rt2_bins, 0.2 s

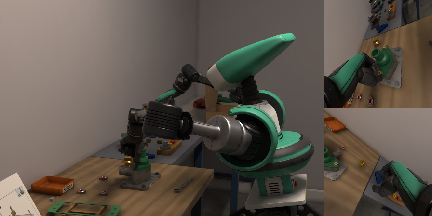R 465 -213 205, -1 1 -100, 100 1 -1, 14, tips 15 26 124, 15 67 125, 6 44 74, -10 40 66, -21 39 60. L 486 58 90, 1 0 -100, -57 82 0, 2, tips 15 -34 124, 16 -60 125, 6 -43 73, -10 -40 65, -22 -39 59. Base. Camera -102 1554 575, 31 -94 -17, -95 -31 1

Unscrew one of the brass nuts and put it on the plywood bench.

0 128 128 128 128 128 128 217 128 128 128 128 128 128 128 128 128 128 128 128 128 128 128 128 128 127 129 128 180 255 129 125 126 129 131 126 128 128 127 129 129 127 129 128 127 128 128 128
